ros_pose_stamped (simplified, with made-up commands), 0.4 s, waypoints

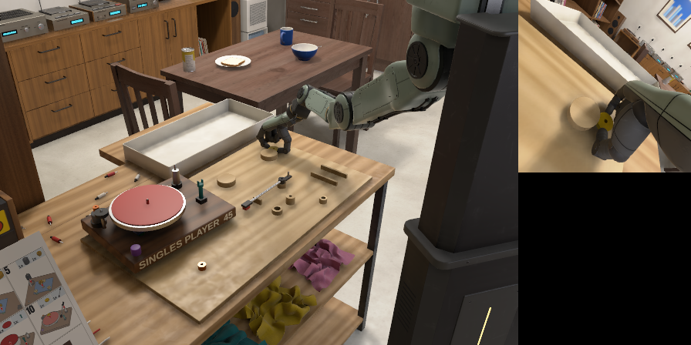R 819 89 10, 0 0 -100, 77 64 0, 19, tips 22 29 129, 23 82 130, 8 53 83, -13 48 74. Base. Camera -682 571 869, 82 -23 -52, -27 -96 0
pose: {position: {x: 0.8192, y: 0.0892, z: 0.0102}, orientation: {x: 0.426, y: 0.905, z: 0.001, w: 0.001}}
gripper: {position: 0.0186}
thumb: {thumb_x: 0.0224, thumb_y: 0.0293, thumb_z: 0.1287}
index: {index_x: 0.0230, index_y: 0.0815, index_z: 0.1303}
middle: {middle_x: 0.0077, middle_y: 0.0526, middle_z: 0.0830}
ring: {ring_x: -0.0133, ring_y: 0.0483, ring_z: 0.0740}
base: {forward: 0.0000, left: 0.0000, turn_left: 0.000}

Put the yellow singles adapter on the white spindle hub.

pose: {position: {x: 0.8142, y: 0.0963, z: 0.0434}, orientation: {x: 0.426, y: 0.905, z: 0.001, w: 0.001}}
gripper: {position: 0.0037}
thumb: {thumb_x: 0.0232, thumb_y: 0.0344, thumb_z: 0.1275}
index: {index_x: 0.0238, index_y: 0.0763, index_z: 0.1289}
middle: {middle_x: 0.0077, middle_y: 0.0526, middle_z: 0.0776}
ring: {ring_x: -0.0133, ring_y: 0.0497, ring_z: 0.0696}
